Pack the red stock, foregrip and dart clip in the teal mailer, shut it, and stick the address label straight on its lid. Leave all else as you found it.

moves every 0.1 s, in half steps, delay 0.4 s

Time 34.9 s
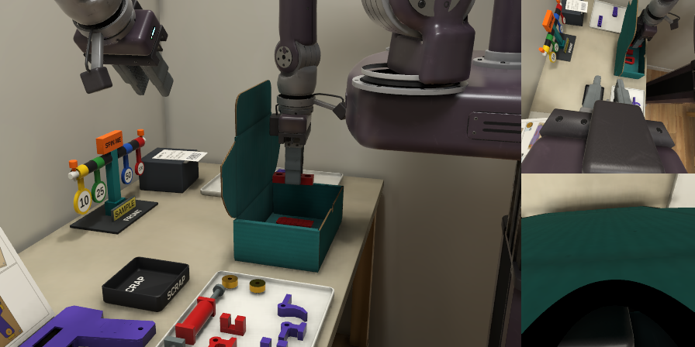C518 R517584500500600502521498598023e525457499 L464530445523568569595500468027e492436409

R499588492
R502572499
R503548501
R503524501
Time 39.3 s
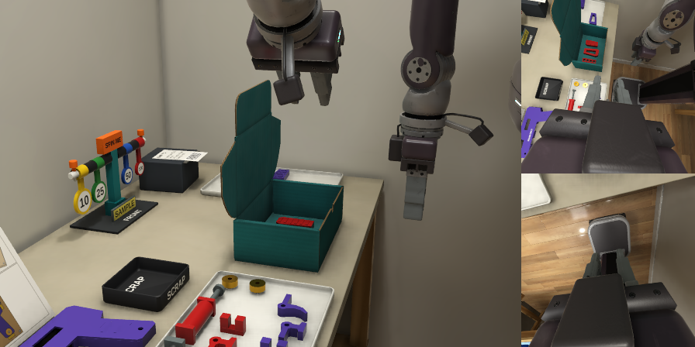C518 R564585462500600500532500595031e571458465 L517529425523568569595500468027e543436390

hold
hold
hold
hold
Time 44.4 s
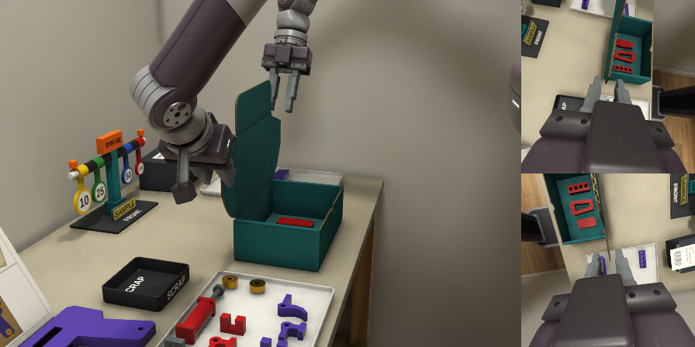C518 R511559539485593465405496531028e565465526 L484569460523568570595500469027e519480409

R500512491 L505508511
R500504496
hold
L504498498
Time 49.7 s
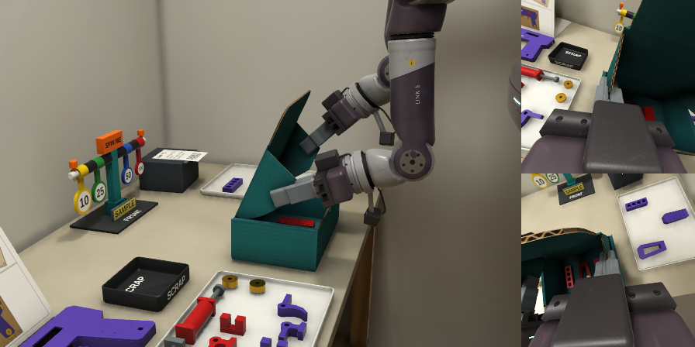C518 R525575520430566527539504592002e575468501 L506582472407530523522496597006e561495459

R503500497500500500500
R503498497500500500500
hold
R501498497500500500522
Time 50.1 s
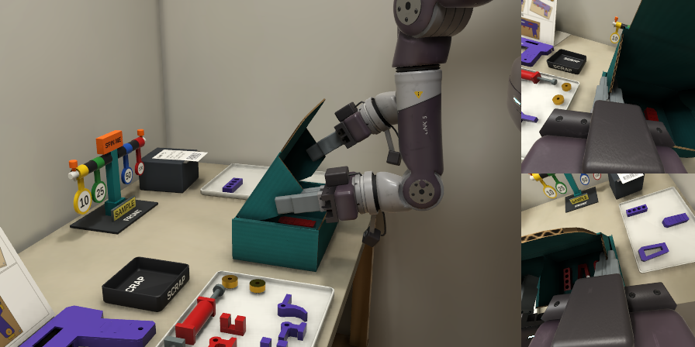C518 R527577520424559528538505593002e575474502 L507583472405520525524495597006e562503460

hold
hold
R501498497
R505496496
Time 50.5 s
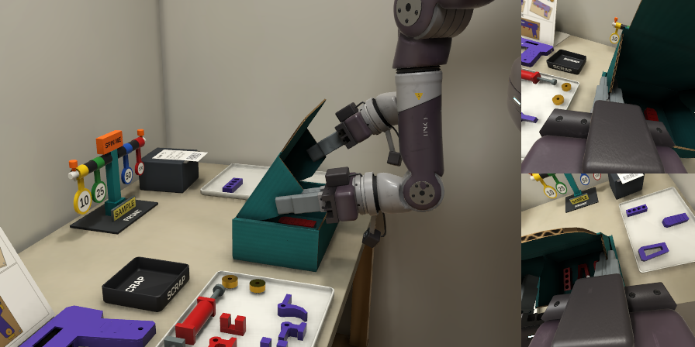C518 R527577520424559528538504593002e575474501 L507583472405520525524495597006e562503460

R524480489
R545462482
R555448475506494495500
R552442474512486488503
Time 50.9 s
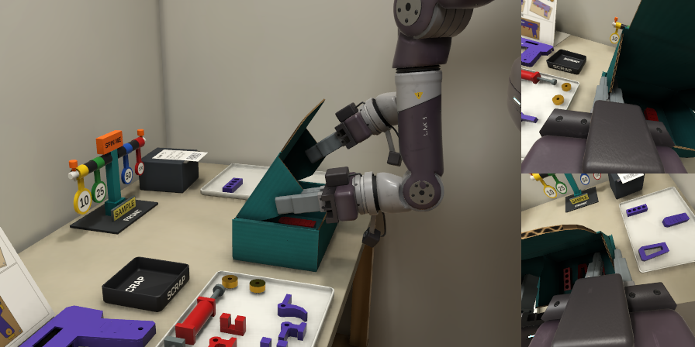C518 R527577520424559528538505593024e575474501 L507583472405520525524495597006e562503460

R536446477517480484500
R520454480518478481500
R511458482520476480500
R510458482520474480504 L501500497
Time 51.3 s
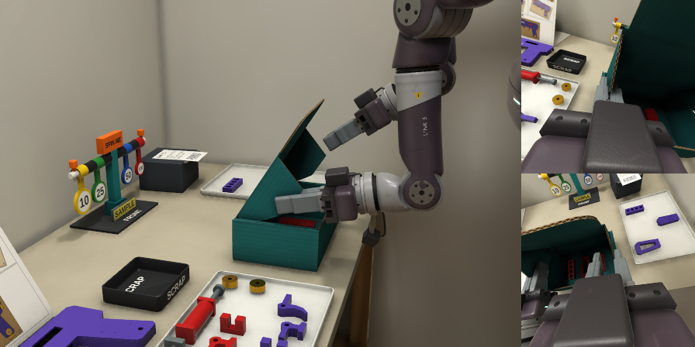C518 R537568516425560527534501594025e579466500 L507583472405520525524495597006e562503460

R504460480517474479500
R500462480517474479500
R495464478516472482500
R489466476514470483505
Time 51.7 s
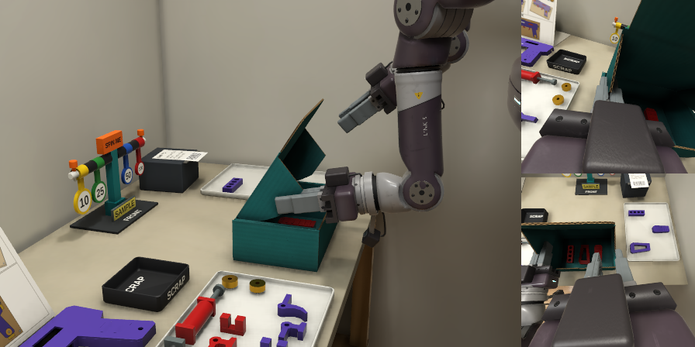C518 R541558512430567523517484597031e587452496 L507583472405520525524495597006e562503460

R482468475513470481500
R480470474513472481503
R478470475513472481500
R476470476511470482500
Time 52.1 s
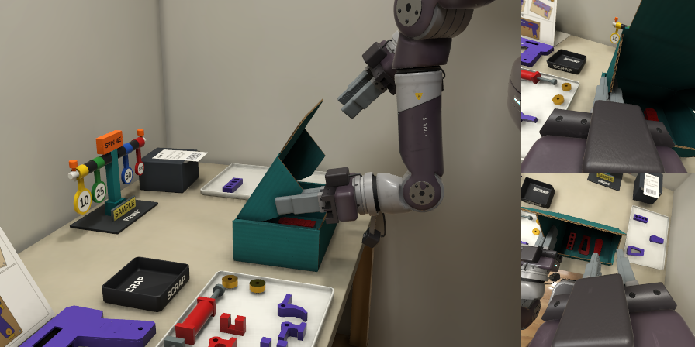C518 R540550508436575518493471596036e593441492 L507583472405520525524495597006e562503460

R475472474510470482500
R475474474510470482505
R471476474510470484500
R468482473510470484500
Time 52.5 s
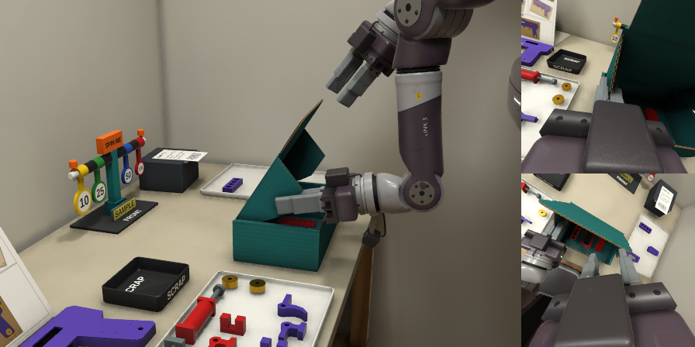C518 R535544503445582512467465588039e597434489 L507583472405520525524495597006e562503460

R471492474507476486500
R472502477504480489500
R473506479503482492500
R472504477505482491503
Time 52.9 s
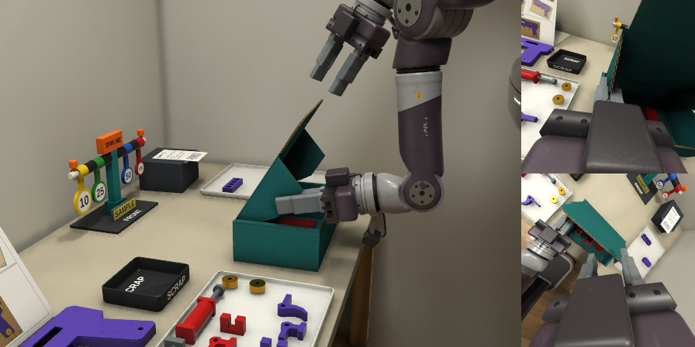C518 R529539498454588507443465574044e596431487 L507583472405520525524495597006e562503460

R461506472506476489500
R450512468507472486500
R449518470509470485500
R456524476509468485500
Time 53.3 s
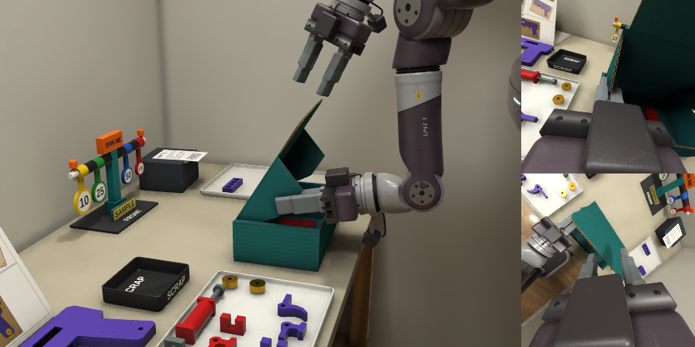C518 R522539493461592503429468563044e589432487 L507584472405520525524495597006e562503460

R472532486507470486500
R489534496504476489503
R513524494502488495500 L502498499
R529512491501496502500
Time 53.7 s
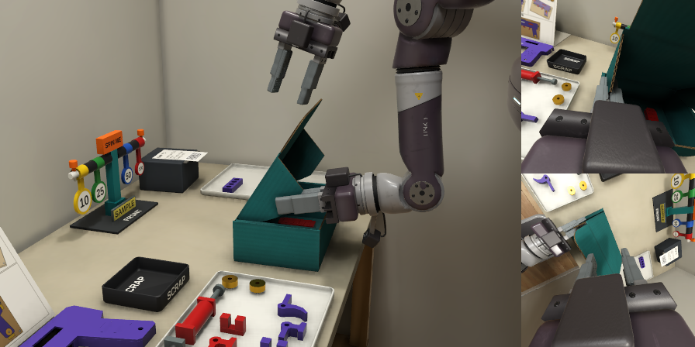C518 R511543487472596502414474544047e578437484 L507583472405520525524495597006e562503460

R533510490500498509500
R530512489499500513500
R528520489499500513500
R526528490499500512500
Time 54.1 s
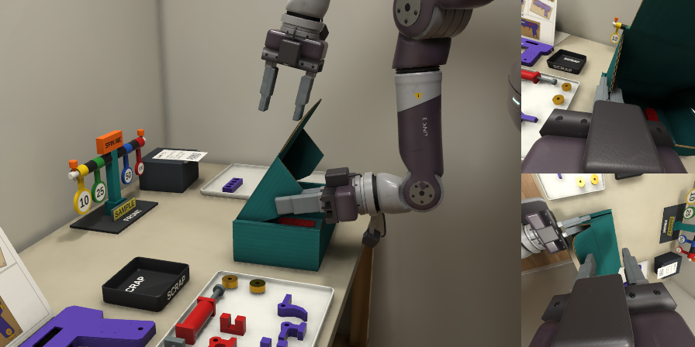C518 R511550486478597500407479530050e572442484 L507583472405520525524495597006e562503460

R521534493500500511500
R515538495500500509500
R507540497
R502540499
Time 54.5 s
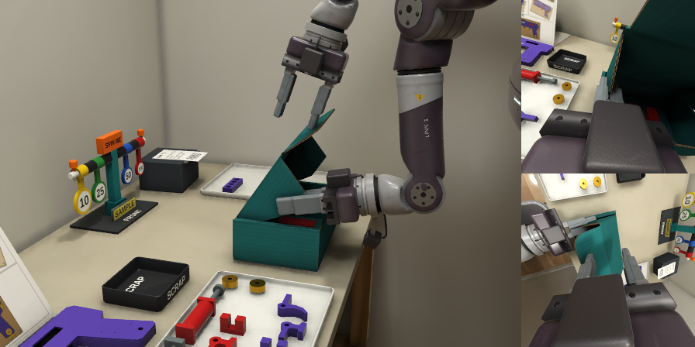C518 R517553484468595500409469529050e575442483 L508584472405519525524495597006e563504460

R496534500500500500500
R494530501500500500497
R492524501
R494518501
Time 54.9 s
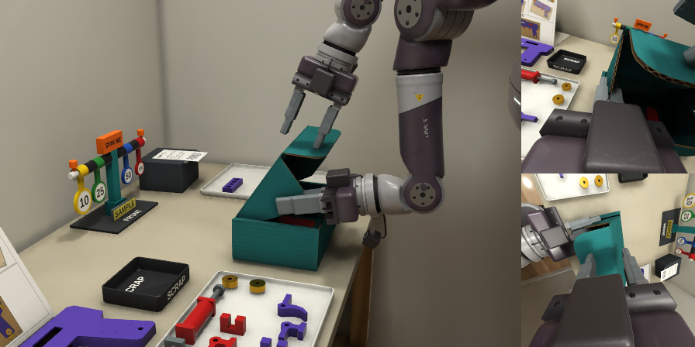C518 R518560483464593500411466529050e573445483 L507584472405519525524495597006e563504460

R496514500
R496510500
hold
hold
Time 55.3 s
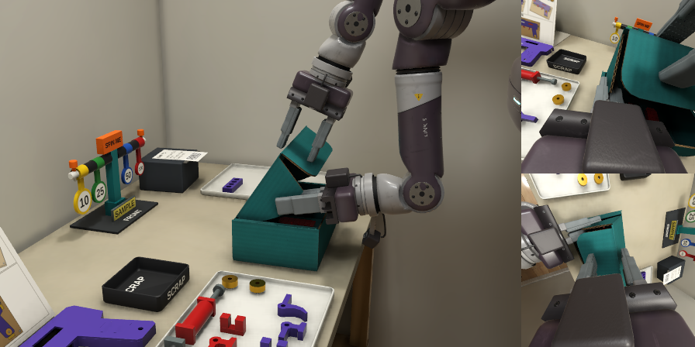C518 R516566484464593500410466529047e568450483 L507584472405520525524495597006e562504460

hold
R503500497502496495500
R505500491503490488500
R506500489504488485500
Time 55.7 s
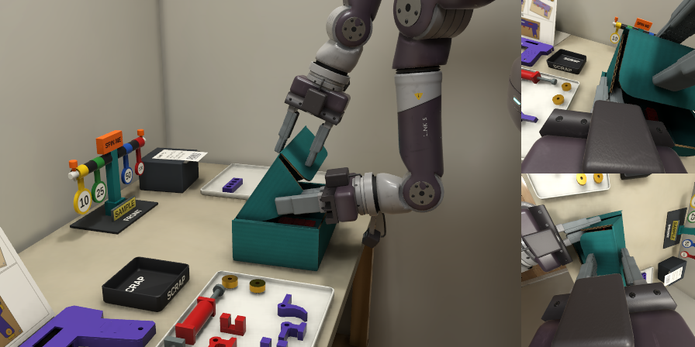C518 R516567484464593500411466529047e567451483 L507584472405520525524495597006e562503460

R508502490502490486500
R511504491501494488500
R512504492500498489500 L501496502501500502518
hold
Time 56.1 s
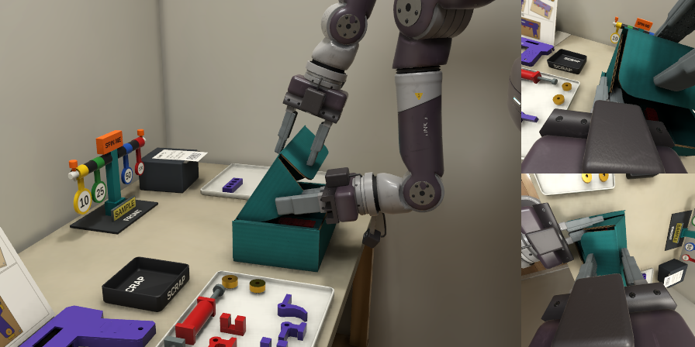C518 R516567483470595500407471524048e567451483 L507584471405520524524495597006e562503460

hold
R503502497
L503498497500502500500
L521494488496508502500
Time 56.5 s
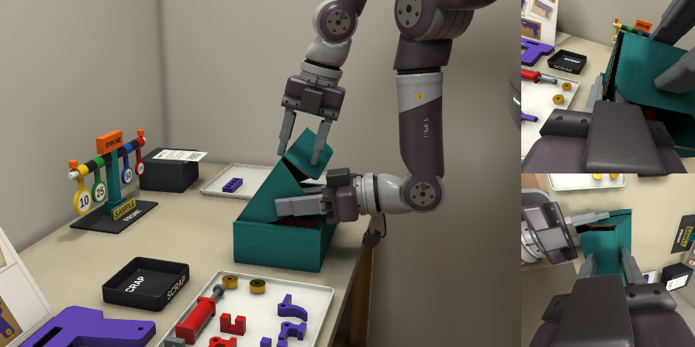C518 R517567482478598500405478521048e566451482 L507583472405519524523495597024e563504460

L543492478494514505500
L567488468495510502500
L573484458498506496494
L540488447502506484500
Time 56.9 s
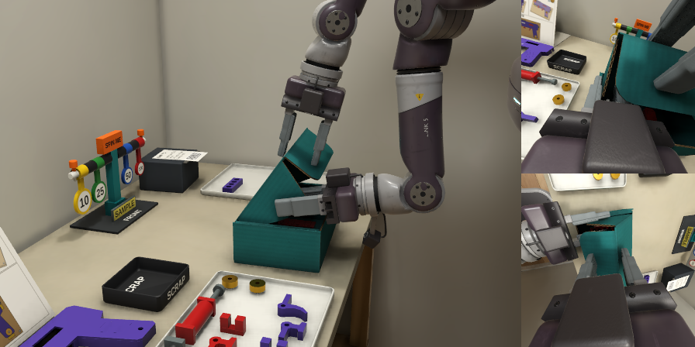C518 R517568482478598500405479521048e565451482 L508583471405519525525495597024e563504460

L496492438506508473494
L475498439507508466500
L469500446507508466497
L462502464507510466500
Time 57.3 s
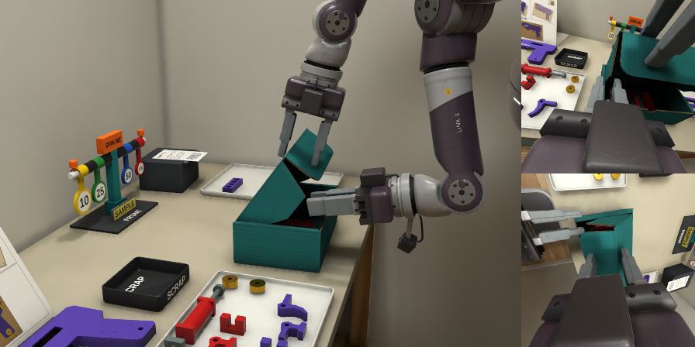C518 R518568482478598500405479521047e565451482 L521581464408522532532498595018e570502461

L453506484507514466500
L442508507505516467500
L432510524506518469500
L429510532506518469500
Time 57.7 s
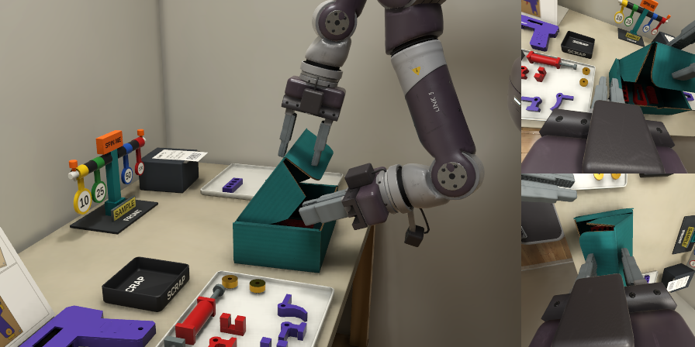C518 R518568482478598500404479521047e565451482 L516581452418542539536485592009e552493449

L427510533503518468503
L427510533503520468503
L428508535505518467497
L428508535503518468496
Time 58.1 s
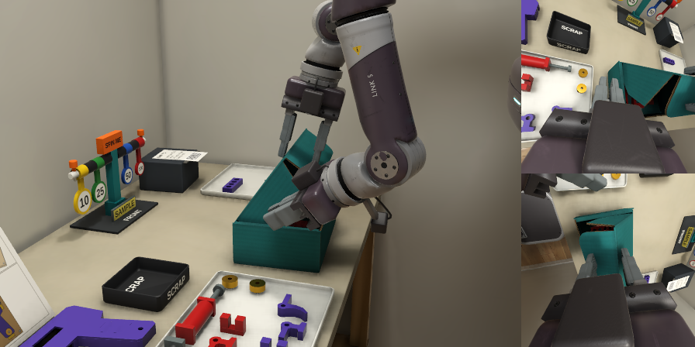C518 R518568482478598500404479521047e565451482 L500583455438559552542469585009e532480428

L433510537504518470497
L447516548504518470497
L466522561504518470500
L493530578503516472500
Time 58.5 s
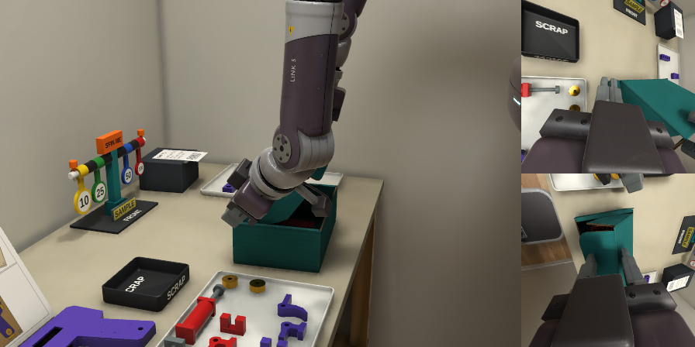C518 R518568482478598500404479521047e565451482 L486586462459569560544457579005e526478421

L517536591504514474500
L531538593506516473500
L539534581506516475500
L545524546505514478500
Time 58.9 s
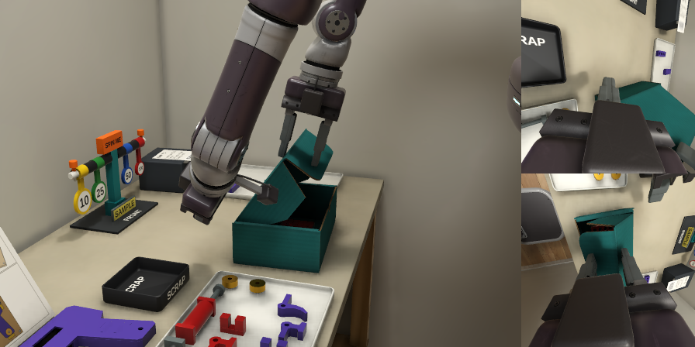C518 R518568482479598500404479521047e565451482 L475590473485574566543445572000e521488421

R502502499501498502496 L548512514505514482500
R502510499501498506500 L541504499507512486500
R504518498501500513497 L532502494506508489500
R506520499500500520500 L518500496504504494500
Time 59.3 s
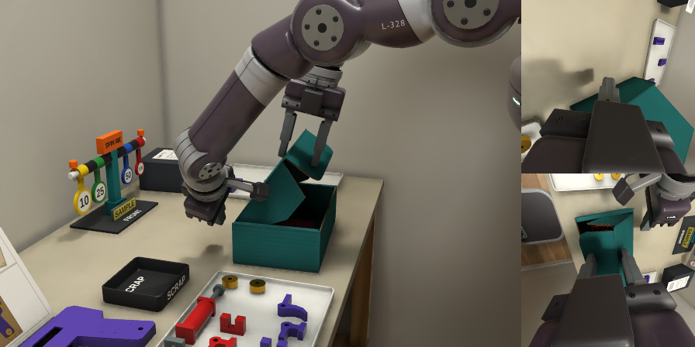C518 R518568482478598500404479521047e565451482 L482599490509573568539435565000e524511428

R508518499499498527500e503514501
R510516498501498530500e497516499 L507500501500502500500
R508512499501496532497
R508514499501496530500
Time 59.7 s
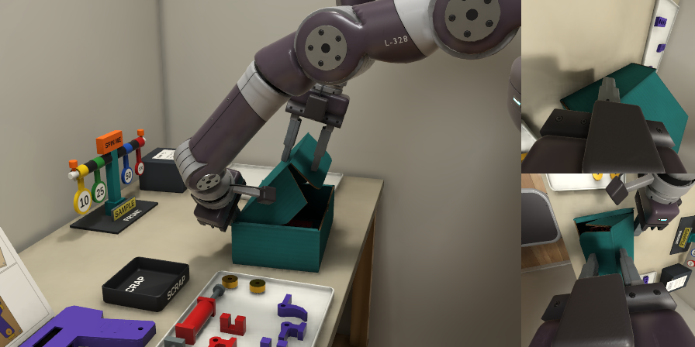C518 R518570482472596500406473520041e565452482 L488600490519569570537430560000e524514427

R508514499501498526500
R505514498500498524500
R505512498499498522500 L504500500
R504508500500498515500
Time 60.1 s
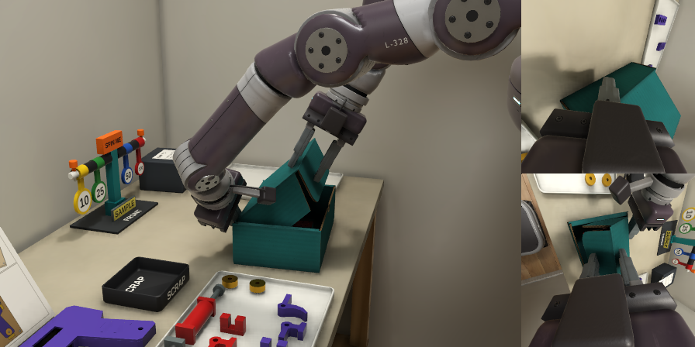C518 R520574481450586499415450517039e566457482 L489600490519569570537429560000e525514427

hold
hold
hold
R495502502499502507500
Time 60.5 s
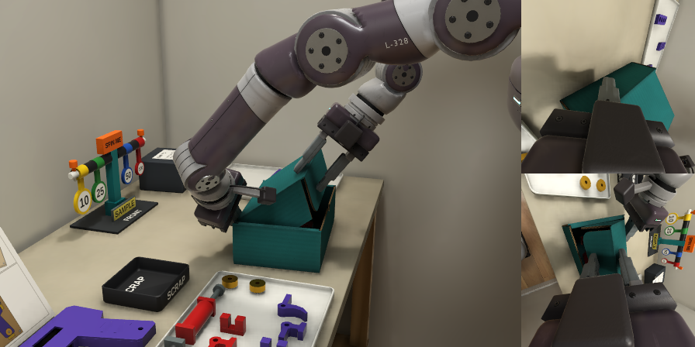C518 R522577481438579498422439516039e565462481 L489600490519569570537429560000e525514427

R493506503499504513497
R496512502499502518500
R503518501501498522500
R506522499502496523500
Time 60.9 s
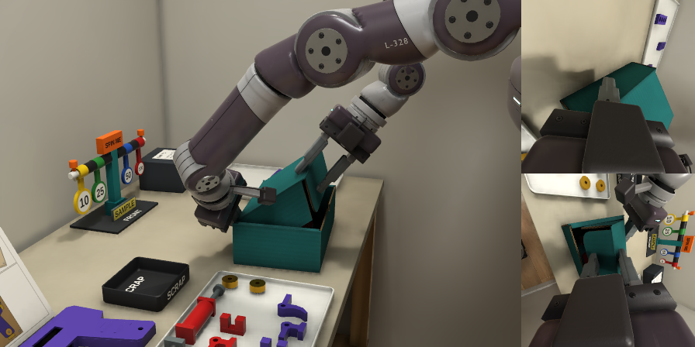C518 R522577481437577498423438516039e565463481 L489600490519569570537429560000e525514427

R508524499502498523500
R508524499500498515500
R508520499501500506504
R508512499499502494500
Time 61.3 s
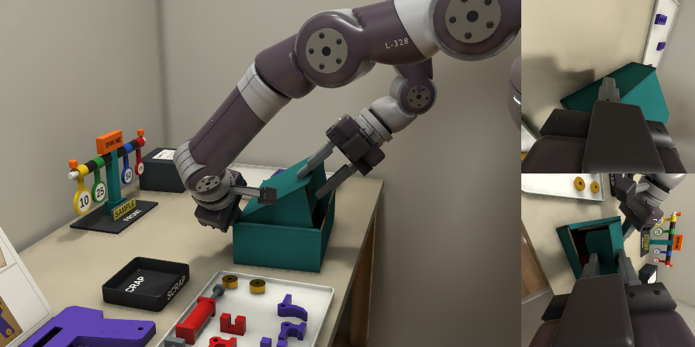C518 R522580481427568499433428516037e563470481 L489600490519569570537429560000e525514427

R506504499499502483500
R506502499497502479500
R508502499496502477506
R508502499498502477500
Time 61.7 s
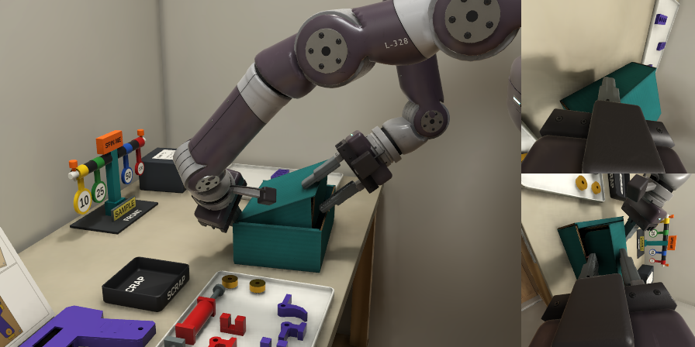C518 R524585481421562498439422515042e562481481 L489600490520569569537429560000e525514427

R510504498498502477504
R510506498498502477500
R510506498498504477510
R514512496498504477500
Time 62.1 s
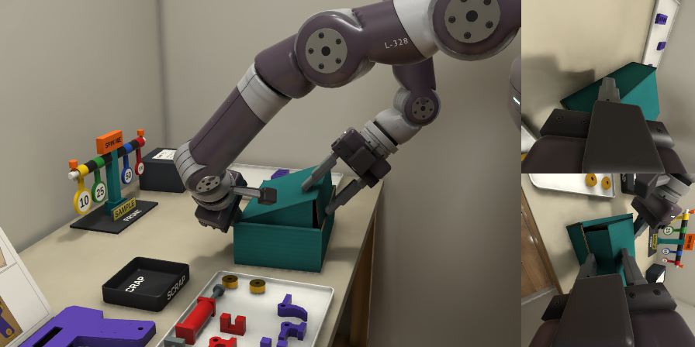C518 R525586480434575498426435517048e562473481 L489600490520569569537429560000e525514427

R515516495497502479500
R514522496499500487500
R510526498
R508526499
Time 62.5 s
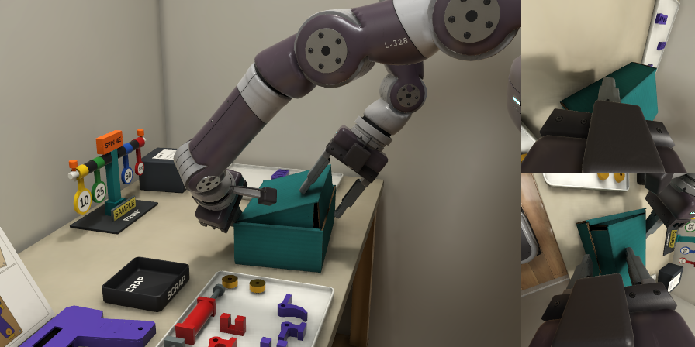C518 R527587480446584499417447520062e562469480 L489600490520569569537429560000e525514427

R505524498
R504520498
R504514498499500498503
R502508499
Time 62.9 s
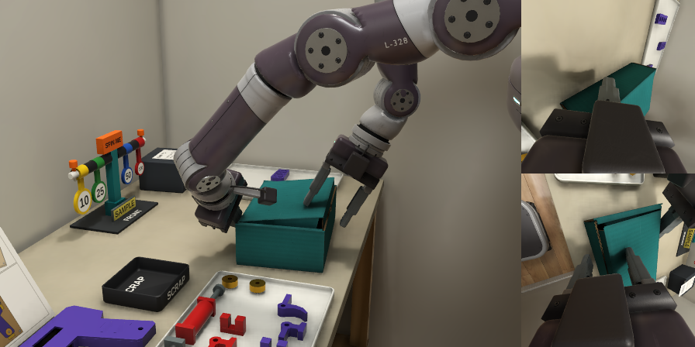C518 R529592479453588498414454520062e560471480 L489600490519569569537429560000e525514427

hold
hold
hold
hold
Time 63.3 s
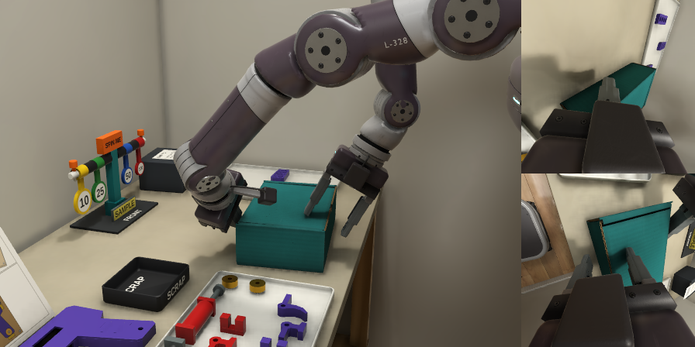C518 R530596479453588498413455521065e559476480 L489600490519569569537429560000e525514427

R506470499 L493480490
R512440497 L485460481
R514426496 L486440473
R512426497 L490428469
R506454499 L494430472
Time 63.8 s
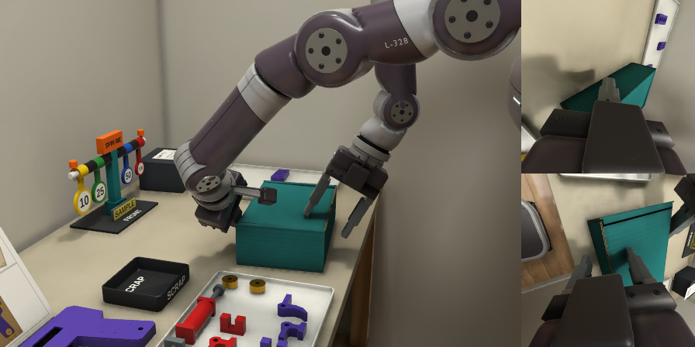C518 R530594479453588498413455521065e560473480 L488599489520569569537429560000e524513427

R502484499 L498442477
L499466487
hold
hold
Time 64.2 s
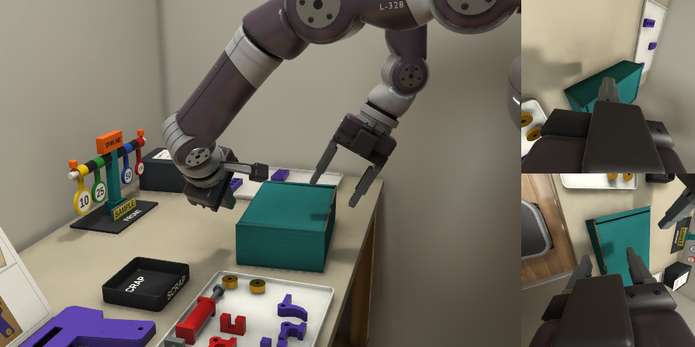C518 R532581479453588498413455521065e565460480 L485585483519569570537429560000e521497424

hold
hold
hold
hold
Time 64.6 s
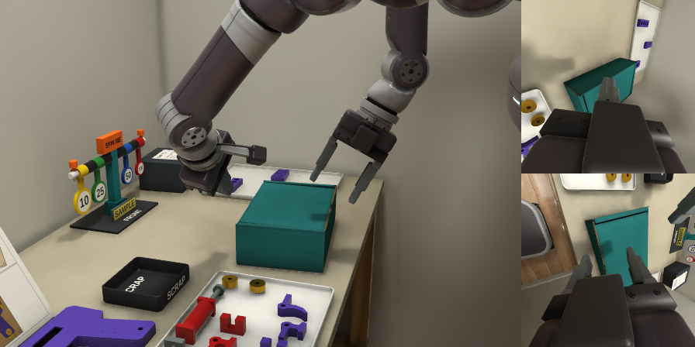C518 R532580479454589498413455521065e566460480 L485581481519569570537429560000e520493423

hold
L504496500
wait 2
L502498499
B502498505
B507492518
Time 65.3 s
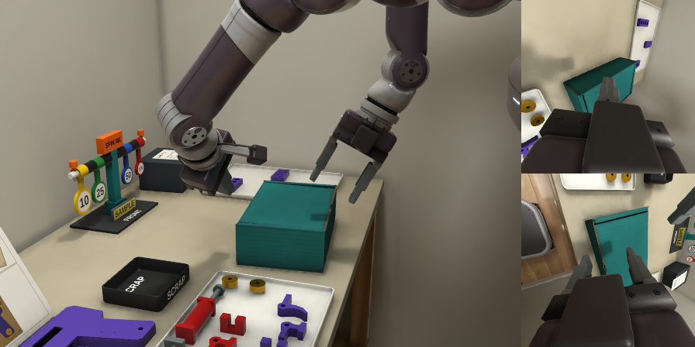C518 R532580479453588498413455521065e566460480 L485581482520569570537429560000e520493423

B513486532
B516484536
B512488527
hold
hold
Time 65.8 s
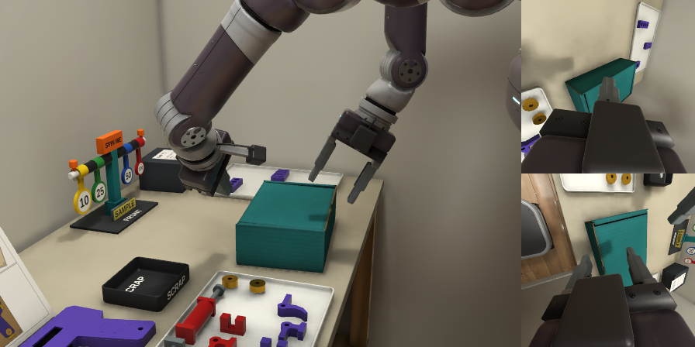C518 R530580477453588497413455517065e561460480 L482580478517569570535429561000e519493421

hold
hold
hold
hold
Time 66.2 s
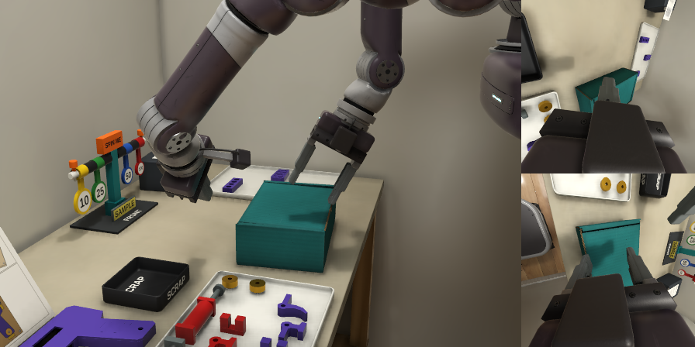C518 R523581478454589493411455512065e557460481 L476581476513569571531429564000e518493420

hold
hold
hold
R487492525502502504500 L525492502495498498500
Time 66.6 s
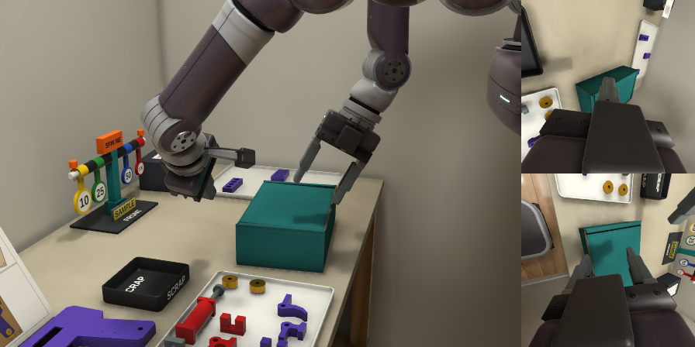C518 R525580477454588494412455512065e557460481 L477580475512569571531429563000e518493420

R468488556503502507500 L548490505489496496500
R458486578504504509500 L568486509485494496500
R454484589504504509500 L581482510480492496500
R453480591505506511500 L588482506480492494500
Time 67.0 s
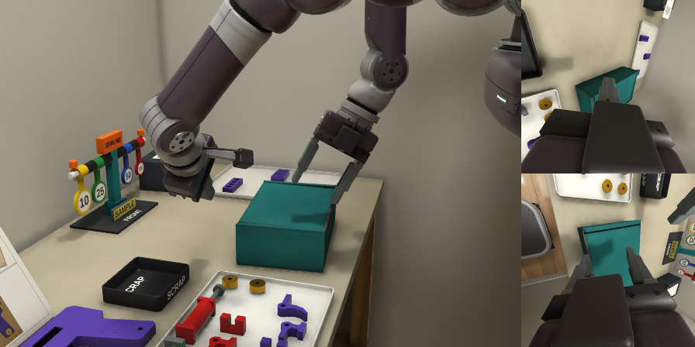C518 R524580477454588493412455512065e557460481 L477581475512569571531429563000e518493420

R453480589505506511500 L588482506479492492500
R450482588507504510500 L577484505481494493500
R451482590508506512500 L559486504487496495500
R451484590506506513500 L534492502492498497500
